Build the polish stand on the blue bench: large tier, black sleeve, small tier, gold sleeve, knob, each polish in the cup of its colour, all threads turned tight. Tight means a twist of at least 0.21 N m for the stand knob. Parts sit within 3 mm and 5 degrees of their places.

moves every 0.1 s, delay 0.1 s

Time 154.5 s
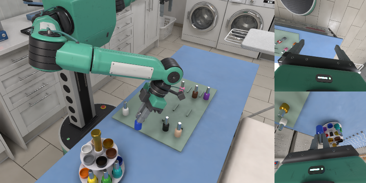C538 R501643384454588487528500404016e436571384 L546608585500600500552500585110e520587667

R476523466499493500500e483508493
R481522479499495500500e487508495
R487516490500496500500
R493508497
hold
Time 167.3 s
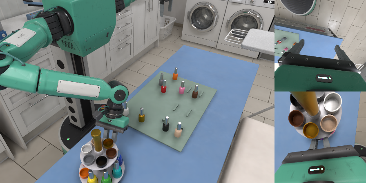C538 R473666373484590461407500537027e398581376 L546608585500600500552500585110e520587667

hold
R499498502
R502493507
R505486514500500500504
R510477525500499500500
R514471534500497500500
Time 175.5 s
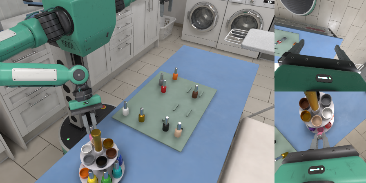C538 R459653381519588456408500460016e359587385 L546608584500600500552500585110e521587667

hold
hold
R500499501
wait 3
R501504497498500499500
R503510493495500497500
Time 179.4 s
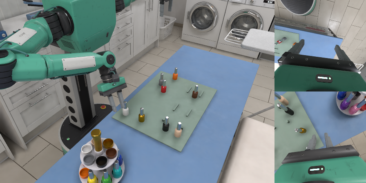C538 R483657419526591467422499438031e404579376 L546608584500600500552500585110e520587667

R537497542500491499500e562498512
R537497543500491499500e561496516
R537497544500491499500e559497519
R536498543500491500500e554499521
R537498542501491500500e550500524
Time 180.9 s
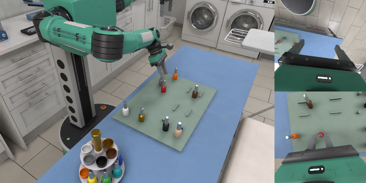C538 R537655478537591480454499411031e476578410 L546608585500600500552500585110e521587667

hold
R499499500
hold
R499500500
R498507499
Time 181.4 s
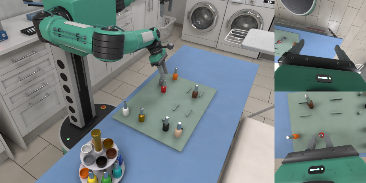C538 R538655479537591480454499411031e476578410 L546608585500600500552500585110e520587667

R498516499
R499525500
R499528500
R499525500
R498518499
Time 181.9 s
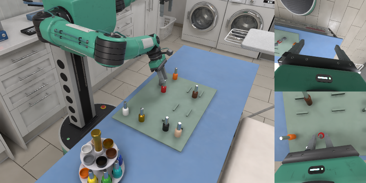C538 R537664479537591480454499411031e477584411 L546608585500600500552500585110e520587667

R498510500
R499503500501500500500
hold
R499499499500500500470
hold
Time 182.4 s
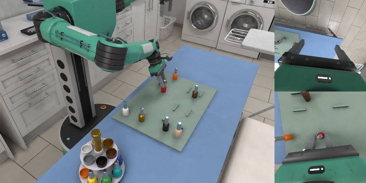C538 R537670479537591481455500411031e477588411 L546608585500600500552500585110e520587667

hold
hold
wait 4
R498498499e500497500
Re500497500
hold
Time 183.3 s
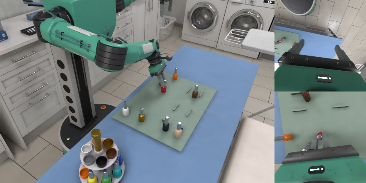C538 R537670479537591481455500411016e477587411 L546608585500600500552500585110e520587667

hold
hold
R498491500
R498480499
R496466497
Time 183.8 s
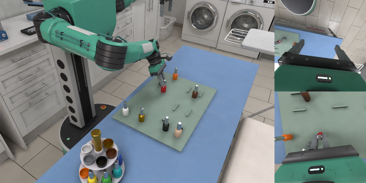C538 R537669478537591481455500411016e477586411 L546608585500600500552500585110e521587667

R492458493500499499500e488473489
R482461482e478472480
R472470470500499499500e468478473
R465483462
R463491459499499500500
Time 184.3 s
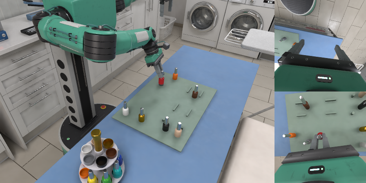C538 R531651471539590481456500410016e468574402 L546608585500600500552500585110e520587667

R462495459499499500500
R462496460e448497469
R462496460e444496472
R461496459500499499500e438499475
R462496459e433502477
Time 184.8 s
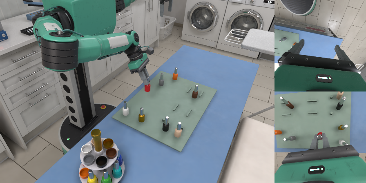C538 R511648450539590481457500410016e441572385 L546608585500600500552500585110e520587667

R461496458e432504483
R461496459499500500500e428507486
R461496459499499500500e425509492
R462496459e423512498
R462496459e423515504
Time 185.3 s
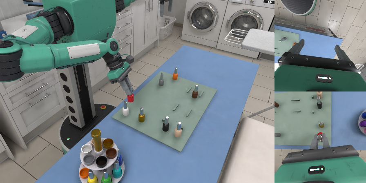C538 R491646429541589482459500409016e403575377 L546608585500600500552500585110e520587667

R462496459499500499500e424518511
R462496460499499499500
R462496461
R462496460
R462496459500499500500
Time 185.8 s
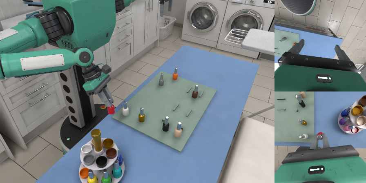C538 R472644408542589482460500408016e362585384 L546608585500600500552500585110e520587667

R462496459
R462496461499499499500e457523533
R463496460e462524532
R464499458
R469504459500499500500
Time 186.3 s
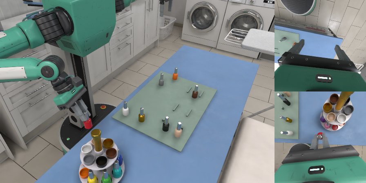C538 R452642386543588482461501408016e335598401 L546608584500600500552500585110e521587667

R480516462499499500500
R495524469499499499500e501499499
R504524480e507498493
R507518489e508498492
R505508497
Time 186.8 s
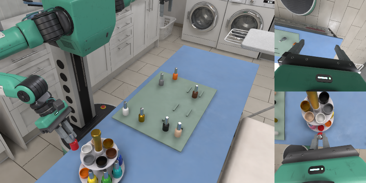C538 R444651368545588483463501407016e331600406 L546608584500600500552500585110e521587667

hold
hold
hold
hold
hold
R500499501
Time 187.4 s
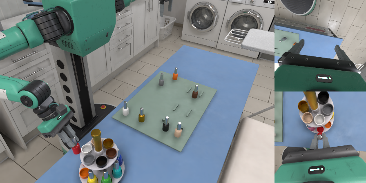C538 R446653367545588483463500407016e332600404 L546608584500600500552500585110e521587667

R501499502
hold
hold
hold
R503504499499500497500
R507509497498500495500
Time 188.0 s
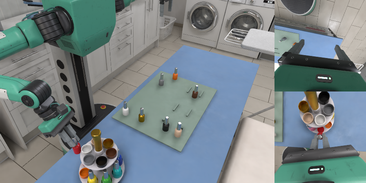C538 R446653368545588483463500407016e333600404 L546608584500600500552500585110e521587667

R511514496497500492500
R514517495496500491500
R511517496498500495500
R506514498500500501500
R503509499502500505500
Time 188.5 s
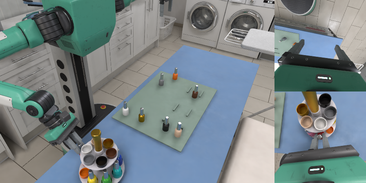C538 R452661366554582479463501407016e334598402 L546608584500600500552500585110e521587667

R503506499503500508500
R503504500503500508500
R503503500503500508500
R502503500503500507500
R501502500502500505500
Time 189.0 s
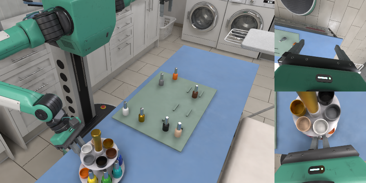C538 R454665365543589483463500407016e342594396 L546608584500600500552500585110e521587667

R500501500
hold
hold
R499499501500500500511
hold
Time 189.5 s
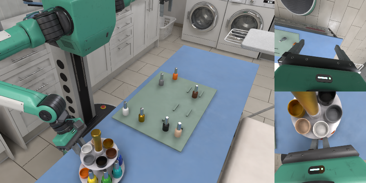C538 R454666365539591485463500407016e345593394 L546608584500600500552500585110e520587667

hold
hold
R496496501
R490490504
R481481508500499500504
R471472514
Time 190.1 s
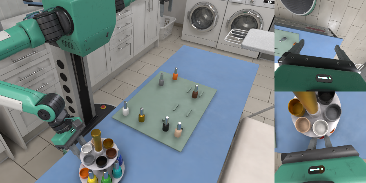C538 R452664365539591485463500407027e343594395 L546608584500600500552500585110e521587667

R477472524500497500500
R495478537500494500500
R515487545500492501500
R529495546500493501500
R535499546500493500500
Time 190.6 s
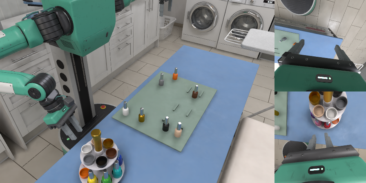C538 R447653380540591488470500405031e334597402 L546608585500600500552500585110e521587667

R536500544500494500500
R536499545500494500500
R536500544500494500500
R536500544501494499500
R536500544501494499500e558482476
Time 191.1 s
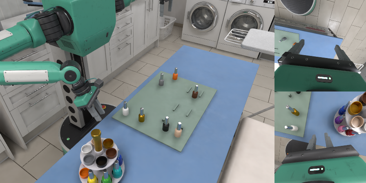C538 R466653403541591492481500402031e354589388 L546608584500600500552500585110e521587667

R536499544500494499500e563480478
R536499544500494500500
R536500544500494500500
R537500544500494500500
R536500544500494500500e573488498
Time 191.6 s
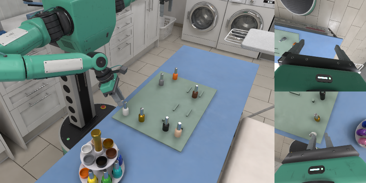C538 R486653426541591497491500400031e388580377 L546608585500600500552500585110e521587667

R535500544500494499500e571490504
R535500544500494499500e567494508
R535500544501493500500e566497514
R536499544501493500500e563497517
R536499543500494499500e561499522
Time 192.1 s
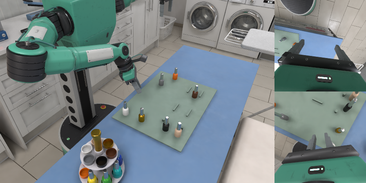C538 R505654449541591501503500400031e426576380 L546608585500600500552500585110e520587667

R535500543500494499500e556501523
R535500543500494499500e554501528
R535499544500494499500e552501531
R534500543500494500500e547504531
R535499542501494500500e543503533
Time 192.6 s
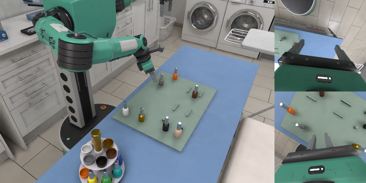C538 R525654472541591505514500401031e456576393 L546608585500600500552500585110e520587667

R535500542501494499500
R535499543500494499500
R535499543500494499500
R534500542500494500500e533505539
R532500539501495500500e529505538
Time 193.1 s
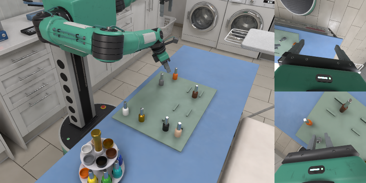C538 R545655495540591510524500403031e477578412 L546608585500600500552500585110e521587667

R527498532500496499500
R519499523500497499500
R510499513500498499500
hold
hold
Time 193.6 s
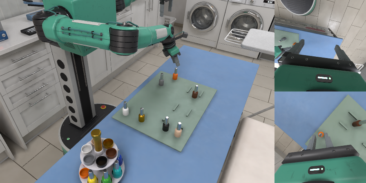C538 R557655510539591513531500405031e488580426 L546608585500600500552500585110e520586667

hold
hold
hold
R498500499
hold
R498499499
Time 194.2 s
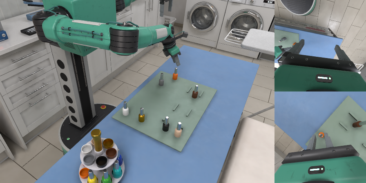C538 R558655510540591513531500405031e488580426 L546608585500600500552500585110e520586667

hold
hold
R499507500
R499516499
R499526499
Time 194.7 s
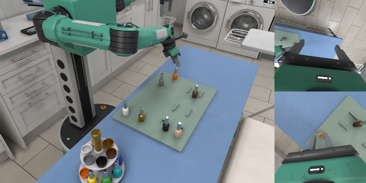C538 R557657510540591513531500405031e488581426 L546608585500600500552500585110e520586667

R499529499
R499526500
R498518500
R498509500
hold
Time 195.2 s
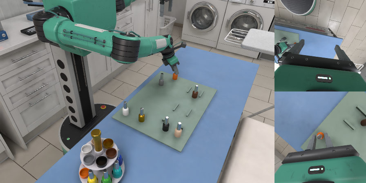C538 R557670510540591513531500405031e489589427 L546608585500600500552500585110e520586667

hold
R499499500500500500470
hold
hold
hold
hold
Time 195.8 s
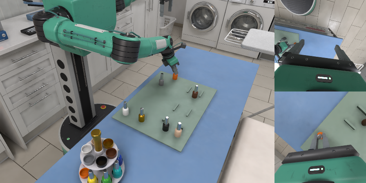C538 R557670510540591513531500405016e489590427 L546608585500600500552500585110e520586667

hold
R499489499e500493499
R498478499e499485498 Le501501500
R496465497e496478494
R493457492e491475487
R484459479501499499500e483475476
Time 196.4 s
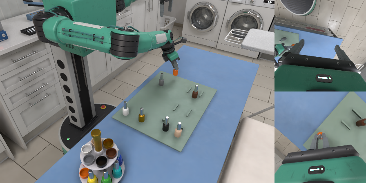C538 R557660509540591513531500405016e488584426 L546608585500600500552500585110e521587667

R475469467
R469480458
R467488455500499500500
R467491455e462494461
R466492455e458493462
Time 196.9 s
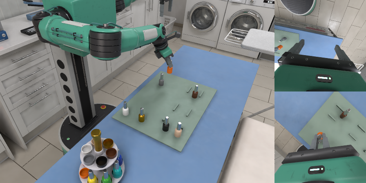C538 R543647490541590514533500405016e474575408 L546608585500600500552500585110e521587667

R466493454e455494464
R466494454500499500500e452497466
R466493453e448498467
R466494454e446500470
R466493454500500500500e443500474
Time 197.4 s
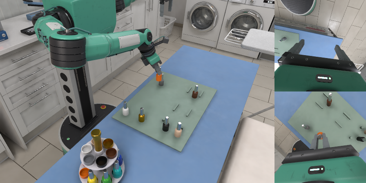C538 R526643466541590515534500406016e449572389 L546608585500600500552500585110e520587667

R466493454500499500500e441501478
R466493455e439503481
R466493454e438504485
R466493454500500499500e437506490
R467493455e438508494
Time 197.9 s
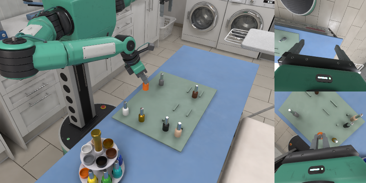C538 R509640442541590516535501406016e417573378 L546608585500600500552500585110e520587667

R466493455500499500500e438510498
R467493455e442510502
R467493455e443512505
R467492455500500500500e446514508
R467492455500499500500e450513511
